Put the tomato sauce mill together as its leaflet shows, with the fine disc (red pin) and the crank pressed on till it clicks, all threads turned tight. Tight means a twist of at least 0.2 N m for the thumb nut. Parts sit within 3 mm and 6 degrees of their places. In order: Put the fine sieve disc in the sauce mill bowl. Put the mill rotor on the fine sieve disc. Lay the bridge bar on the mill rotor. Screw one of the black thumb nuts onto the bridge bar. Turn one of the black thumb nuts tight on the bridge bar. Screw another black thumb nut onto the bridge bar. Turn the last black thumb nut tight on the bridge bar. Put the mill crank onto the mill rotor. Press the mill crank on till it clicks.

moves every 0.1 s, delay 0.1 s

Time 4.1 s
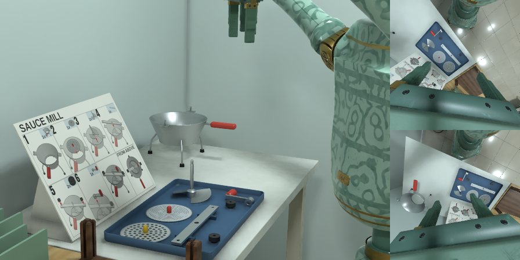C515 R532543666500600500513500401070e557512730 L524539606500600500525500403110e571501554

R481531485500518500500
R478537483500518500500
R476540481500518500500
R476541481499518501500
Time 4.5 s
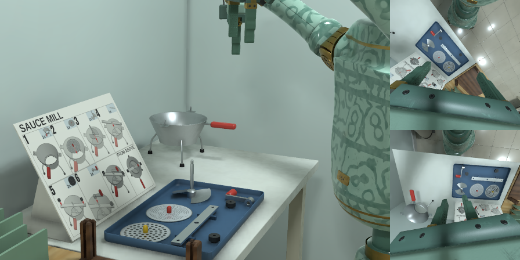C515 R523558659501600501486501401034e547517725 L524540606500600500525500403110e571501554

R476541481499518501500
R476541481500518501500
R475542480500519501500
R475542480499519501500
